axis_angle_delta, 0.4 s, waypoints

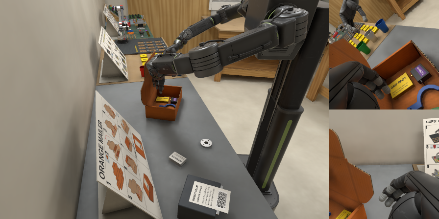R 496 -227 974, -3 71 -71, 100 4 0, 33, tips 12 17 105, 18 62 105, 3 62 105, -11 63 102, -24 65 92. L 522 23 924, 0 0 -100, -4 100 0, 26, tips 12 -20 104, 18 -59 105, 4 -59 105, -11 -59 103, -23 -61 92. Base. Camera 428 978 1463, 7 -82 -57, -100 -8 -1

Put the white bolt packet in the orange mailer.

right position: 0.0 0.1 0.0; rotation: -0.99 -0.12 -0.08 0.1; gripper: 3.3; thumb: 0.0 0.0 0.0; index: 0.0 0.0 0.0; ring: 0.0 0.0 0.0; little: 0.0 0.0 0.0
left position: -1.0 5.8 0.5; rotation: -0.01 0.01 1.00 22.7; gripper: 3.5; thumb: 0.0 0.5 0.0; index: 0.0 -0.5 0.0; middle: 0.0 -0.4 0.0; ring: 0.0 -0.4 0.0; little: 0.0 -0.5 0.0
base: 0.0 0.0 0.0
